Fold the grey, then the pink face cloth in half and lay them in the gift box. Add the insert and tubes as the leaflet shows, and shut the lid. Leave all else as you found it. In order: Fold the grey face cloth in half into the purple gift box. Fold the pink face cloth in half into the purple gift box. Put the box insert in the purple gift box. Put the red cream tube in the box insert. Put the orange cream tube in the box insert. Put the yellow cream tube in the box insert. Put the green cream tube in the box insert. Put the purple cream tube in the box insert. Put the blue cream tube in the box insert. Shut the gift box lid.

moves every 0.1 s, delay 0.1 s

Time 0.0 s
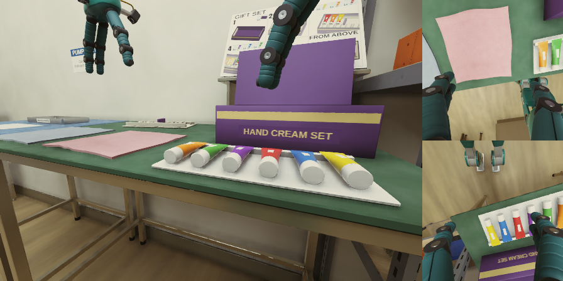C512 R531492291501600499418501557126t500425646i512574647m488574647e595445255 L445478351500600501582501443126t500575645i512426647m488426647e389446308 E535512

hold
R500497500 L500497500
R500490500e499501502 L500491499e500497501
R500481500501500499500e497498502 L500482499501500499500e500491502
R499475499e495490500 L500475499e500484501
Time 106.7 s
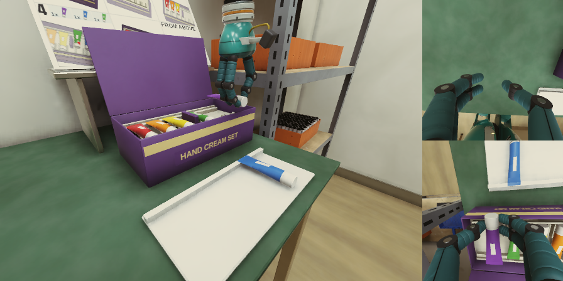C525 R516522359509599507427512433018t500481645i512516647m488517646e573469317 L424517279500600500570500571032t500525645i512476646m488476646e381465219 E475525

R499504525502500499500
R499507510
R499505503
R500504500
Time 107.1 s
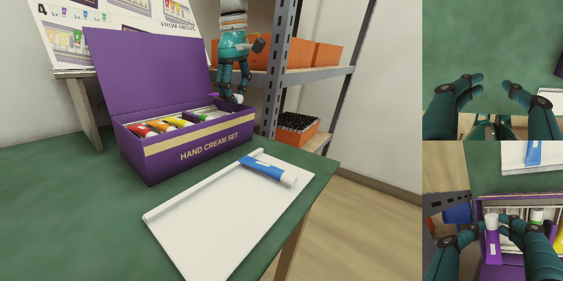C525 R516524368510599509427514433018t500481645i512516647m488517646e569469318 L424517279500600500570500571032t500525645i512476646m488476646e381465219 E475525

hold
R500501500
hold
hold
R498507500
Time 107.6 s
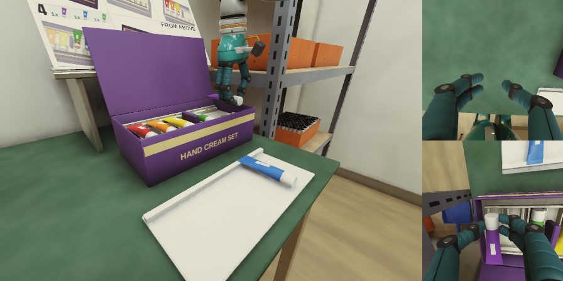C525 R516525368510599509427514433018t500481645i512516647m488517646e569470318 L424517279500600500570500571032t500525645i512476646m488476646e381465219 E475525

R497514501
R498516501
R500513501500500500500t500516494i500487495m500488496
R501508500t500505499i500496499m500496499
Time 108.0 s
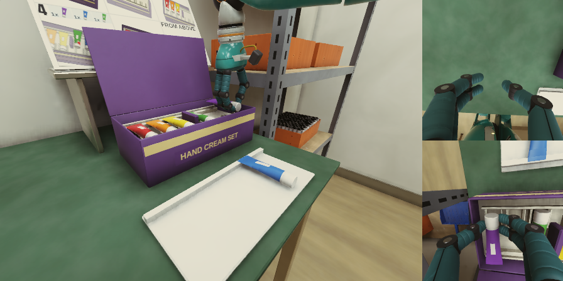C525 R515530369510599509427514433018t500481645i512516647m488517646e568473318 L424518279500600500570500571032t500525645i512476646m488476646e381465219 E475525

R500503500t500499500i500501500m500501500
Rt500498500i500502500m500502500
Ri500502500m500502500
hold
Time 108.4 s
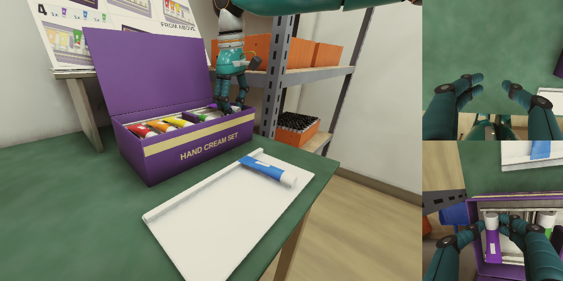C525 R515531369511599509427514433023t500479645i512518647m488519647e568473318 L424517279500600500570500571032t500525645i512476646m488476646e381465219 E475525

hold
Ri500501500
Rt500501500
R500494500
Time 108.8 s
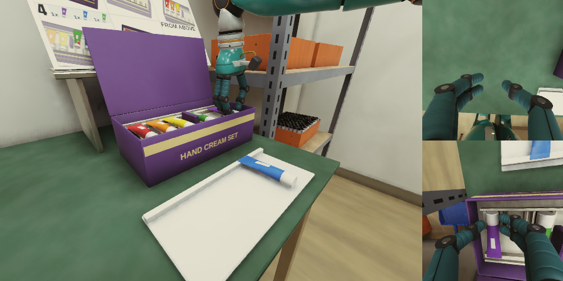C525 R515531369510599509427514433023t500479645i512519647m488519647e568473318 L424518279500600500570500571032t500525645i512476646m488476646e381465219 E475525

R501486498t500498500i500504500m500504500
R504480489499500500500t500497500i500505500
R508480479498500501500t500496500m500504500
R512486467498499503500
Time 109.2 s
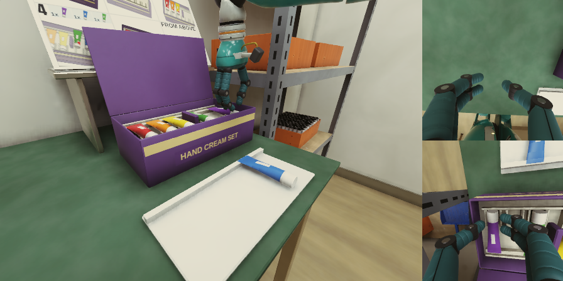C525 R516525366510599508427513433028t500477645i512522647m488522647e573470317 L424518279500600500570500571032t500525645i512476646m488476646e381465219 E475525

R516495458497499503500
R518500453496499503500e540496490
R518501453496499503500
R517501453496500504500
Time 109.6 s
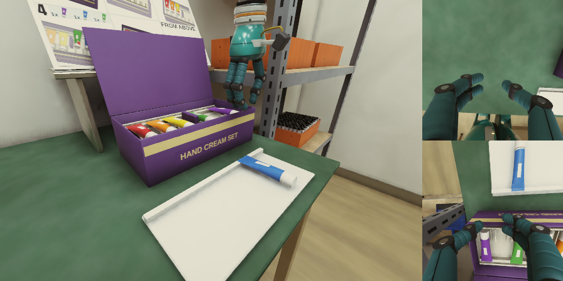C525 R523523348506600505427508432032t500475645i512524647m488524647e589468313 L424517279500600500570500571032t500525645i512476646m488476646e381465219 E475525

R517502453496500504500
R516509456496499504500
R514517461495499504500
R512526466495499504500
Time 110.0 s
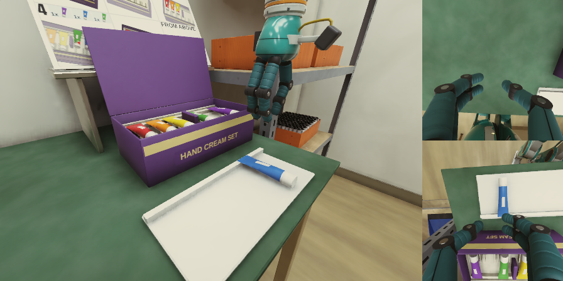C525 R530525329500600501428501431032t500475645i512524647m488524647e603468307 L424517279500600500570500571032t500525645i512476646m488476646e381465219 E475525

R511530472496499504500
R508526479
R504517487
R502509494499500500500
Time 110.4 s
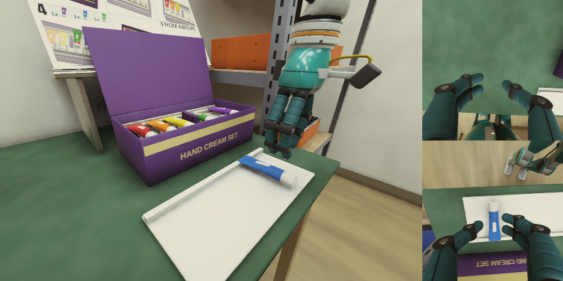C525 R534536317496600497429495430032t500475645i512524647m488524647e609471303 L424517279500600500570500571032t500525645i512476646m488476646e381465219 E475525

R502505497
R501502499
R500501499
hold
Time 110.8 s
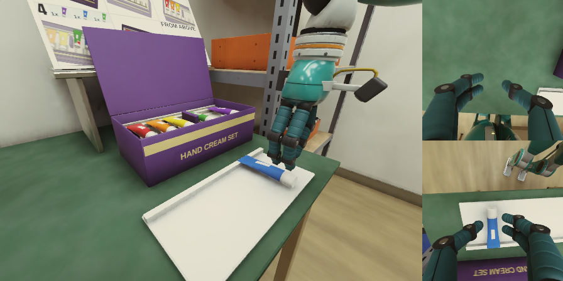C525 R534538316496600496429494430032t500475645i512524647m488524647e609471303 L424517279500600500570500571032t500525645i512476646m488476646e381465219 E475525

hold
R499511500
R499521501
R500523501500501500500e498508501
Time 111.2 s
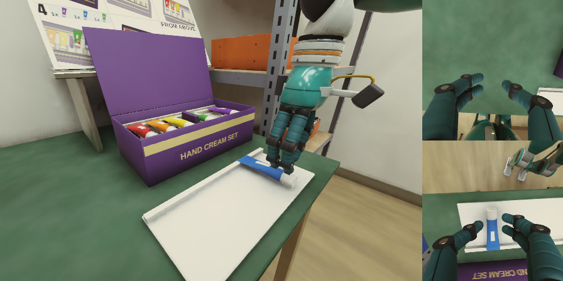C525 R534543316496600495429494430032t500475645i512524647m488524647e609474303 L424517279500600500570500571032t500525645i512476646m488476646e381465219 E475525

R500518500t500504500i500495500m500495500
R499511500i500494500m500494500
R500505500t500504501
Rt500504501i500494500m500494500
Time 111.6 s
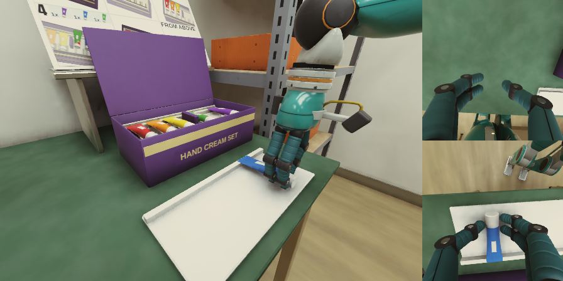C525 R534548316496600496428494431023t500479645i512519647m488519647e608476304 L424518279500600500570500571032t500525645i512476646m488476646e381465219 E475525

Rt500505500i500494500m500494500
R500501500t500501500i500497500m500499500
R500501500t500509496i500494497m500493497
R500499500t500517493i500488495m500488495
R500490500t500523490i500484493m500483493
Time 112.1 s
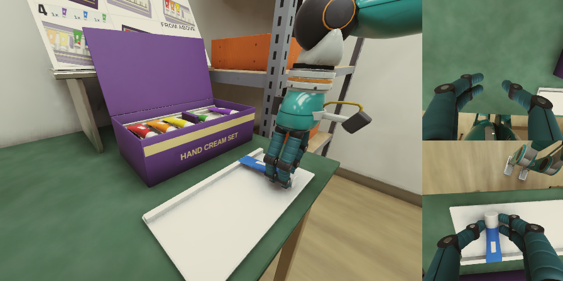C525 R534548316496600496428494431019t500481646i512517647m488517647e608476304 L424518279500600500570500571032t500525645i512476646m488476646e381465219 E475525

R500478500
R500464500i500483493m500483493
R500455500
R499452502
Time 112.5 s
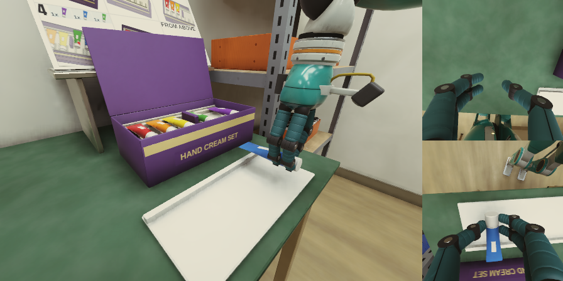C525 R534534316496600496428494431018t500482645i512516647m488517647e609469303 L424517279500600500570500571032t500525645i512476646m488476646e381465219 E475525

R496457507
R488473521
R480489534
R475498542
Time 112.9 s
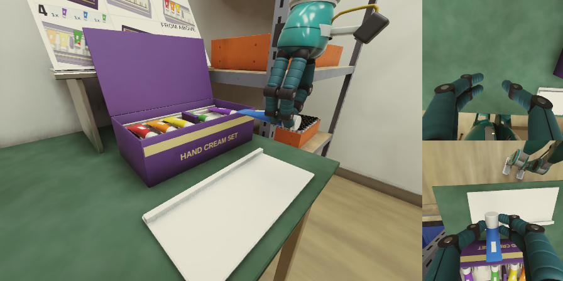C525 R529522325496600496428494431018t500482645i512516647m488517647e603467307 L424518279500600500570500571032t500525645i512476646m488476646e381465219 E475525

R474499544500501500500e465506518
R474500544e464504517
R475500544501501500500
R475501544
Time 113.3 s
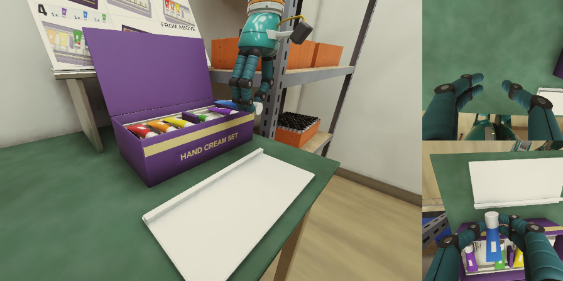C525 R518521343496600494427493432018t500482645i512516647m488517647e587469314 L424518279500600500570500571032t500525645i512476646m488476646e381465219 E475525

R475499544502501500500
R477501539
R481503532
R489505520
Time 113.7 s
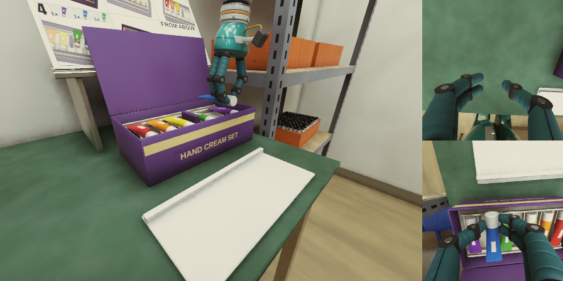C525 R508522360496600495427493432018t500482645i512516647m488517647e570470318 L424517279500600500570500571032t500525645i512476646m488476646e381465219 E475525

R496507508
R500505502
R500503500
hold
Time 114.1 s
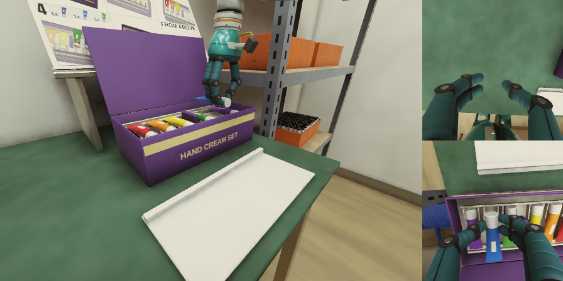C525 R507524362496600496427494432018t500482645i512516647m488517647e568471318 L424517279500600500570500571032t500525645i512476646m488476646e381465219 E475525

R500501500
hold
hold
R500509500501501501500
R500517500502501502500
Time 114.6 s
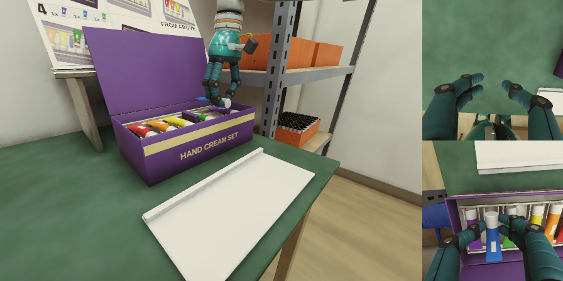C525 R507524362495600496426494432018t500482645i512516647m488517647e568472318 L424517279500600500570500571032t500525645i512476646m488476646e381465219 E475525

R500518500
R500514501t500516493i500487495m500487495
R500509501t500506498i500496499m500495499
Rt500499500i500501500m500501500
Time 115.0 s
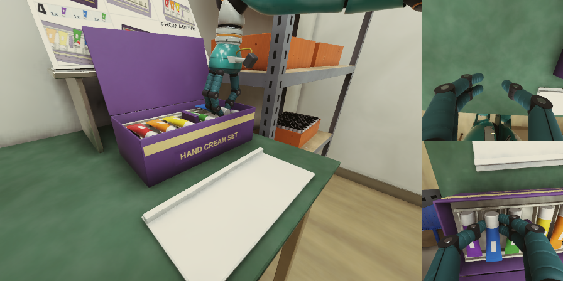C525 R507532362494600498426494433018t500481645i512517647m488517647e569476318 L424517279500600500570500571032t500525645i512476646m488476646e381465219 E475525

Rt500498500i500502500m500502500
Rt500497500i500503500m500503500
hold
Rt500499500i500502500m500502500
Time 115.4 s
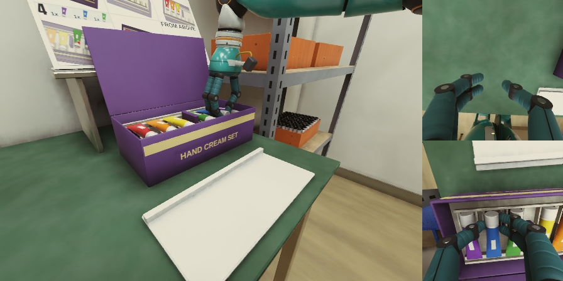C525 R507532362494600498426494433024t500478646i512519647m488519647e569476318 L424517279500600500570500571032t500525645i512476646m488476646e381465219 E475525

R500499499
R500492499
R499484500500499500500t500497500i500504500m500504500
R494473499503494500500t500496500i500505500e497483501
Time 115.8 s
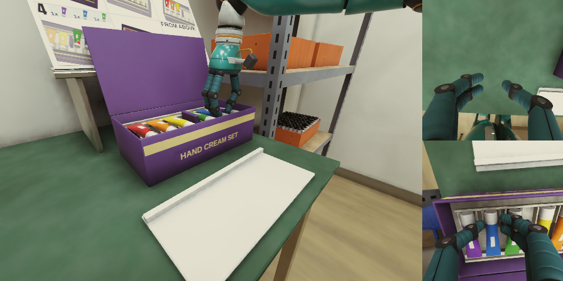C525 R507528362494600498427494432027t500477646i512521647m488521647e569474318 L424517279500600500570500571032t500525645i512476646m488476646e381465219 E475525

R489467497505488499500i500504500
R483467496508481499500
R478473495510477499500
R476474495512475499500
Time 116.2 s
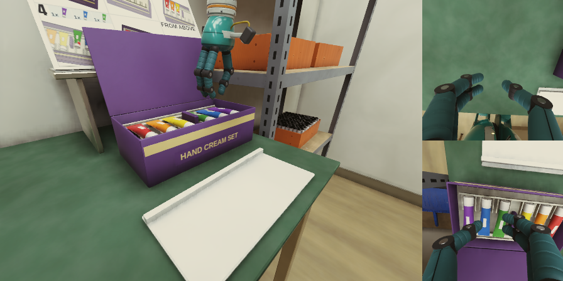C525 R500515361494600507446503416034t500474646i512525647m488524647e567467318 L424518279500600500570500571032t500525645i512476646m488476646e381465219 E475525

R476474494512474499500
R476474494512473498500
R476475494512474498500
R476475494512474499500
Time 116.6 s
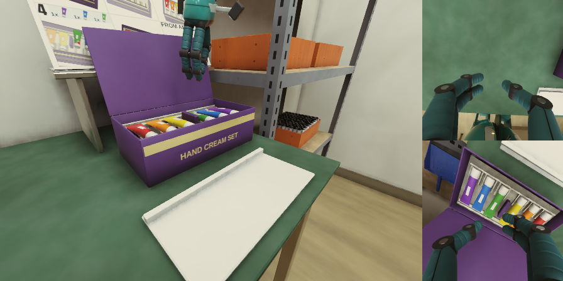C525 R490504358490597522482520404034t500474646i512525647m488524647e563462318 L424517279500600500570500571032t500525645i512476646m488476646e381465219 E475525

R476474495512474499500
R477474495511474499500
R477475495511474499500e494487498
R477476495511475499500e495487498
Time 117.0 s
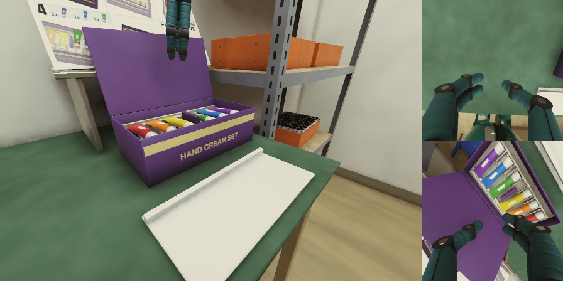C525 R479493356481593532520536409034t500474646i512525647m488524647e560457317 L424517279500600500570500571032t500525645i512476646m488476646e381465219 E475525

R477475496512474499500
R478479498512474499500
R477480502511476500500
R473482510508482500500
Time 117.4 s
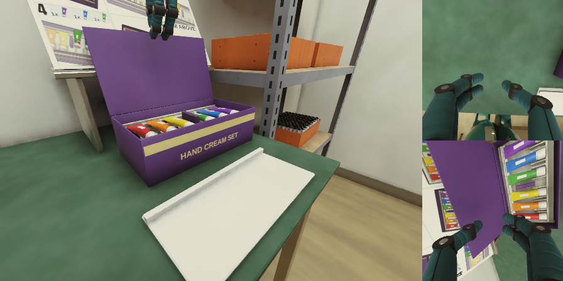C525 R469483356468587538552549430034t500474646i512525647m488524647e557453317 L424517279500600500570500571032t500525645i512476646m488476646e381465219 E475525

R469485519505490500500
R467490527
R468495532
R476498527
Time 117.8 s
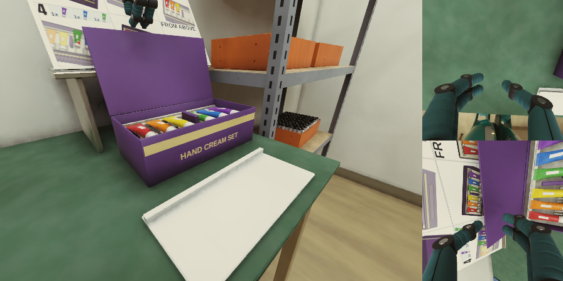C525 R455479366465586538558552437034t500474646i512525647m488524647e540451313 L424517279500600500570500571032t500525645i512476646m488476646e381465219 E475525

R484499518
R492499510
R496499506
R498500503501500500500
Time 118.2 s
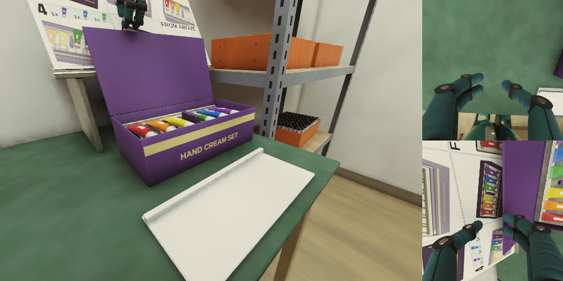C525 R450478372465585538558552437034t500474646i512525647m488524647e530450310 L424517279500600500570500571032t500525645i512476646m488476646e381465219 E475525

hold
hold
hold
R505512496
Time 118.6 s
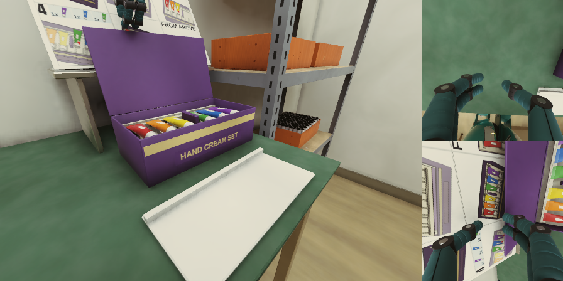C525 R450479372465585539558552437034t500474646i512525647m488524647e530450310 L424517279500600500570500571032t500525645i512476646m488476646e381465219 E475525

R510525492
R513529492
R511522491499500500500
R512510487497500498500e517501504
